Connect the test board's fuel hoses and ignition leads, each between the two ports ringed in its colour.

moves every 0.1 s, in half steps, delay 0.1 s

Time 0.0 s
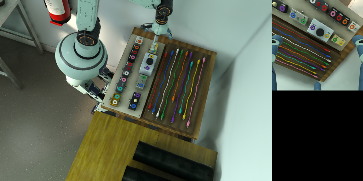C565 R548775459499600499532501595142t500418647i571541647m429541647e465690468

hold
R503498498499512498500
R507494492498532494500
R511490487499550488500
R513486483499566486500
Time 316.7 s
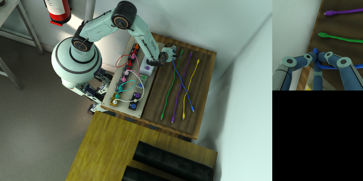C565 R585834481553556563464583457004t500489647i508505647m492505647e503728457

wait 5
R491482487488492497500
R478464474472482496500
R464448462459474495500
R459438454451468494500
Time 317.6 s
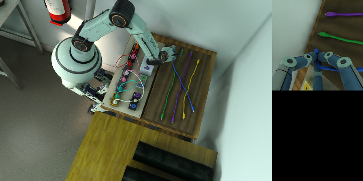C565 R583831478550561561468579447004t500489647i508505647m492505647e499725458

R458438449449464495500
R455444449452462498500
R453452445453458500500
R450458442454456501500t500503499
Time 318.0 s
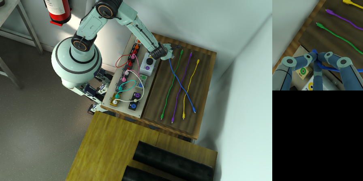C565 R573819467539579547489555417004t500489647i508505647m492505647e484716462

R449472441456456505500t500504499
R446480436456452508500t500505499
R442488434458450511500t500505498i499499500
R442496434462452513500t500505498m501497499
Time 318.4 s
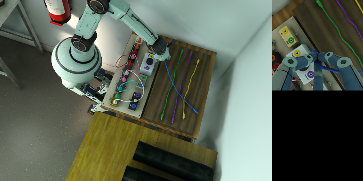C565 R561812453525592530520525405004t500490647i508505647m492506648e476712465

R438502429463450514500t500505497m502495498
R434506424466448518500t500504497m503493497
R430516418471454518500t500504496m504492496
R427528414477464517500m504490495
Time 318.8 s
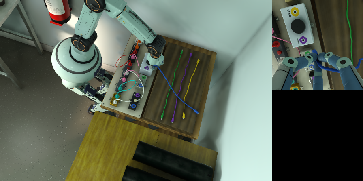C565 R548812437508599510553504415003t500490647i508505647m492506647e472711465

R436540426487478509500t500505496
R449548443t500506497m505490495
R467550465t500508497
R483548480t500510498
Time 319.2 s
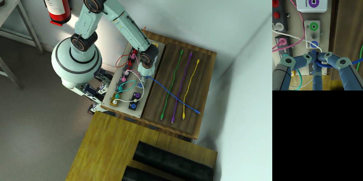C565 R534819421501600501567500425003t500488646i508504647m493504646e473712464

R494538492498500501500t500511498m506490496
R499526498t500511498
R498516501
R498508501t500499498m501498498
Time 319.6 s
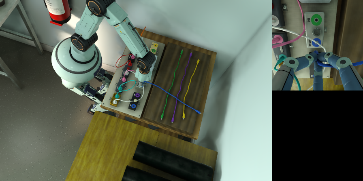C565 R532828419500600501567501425003t500491648i508505647m493506648e476713461

R500504500t500497497m501495497
Rt500496495m501493495
Rt500498495m501496497
Rt500502497m501499499
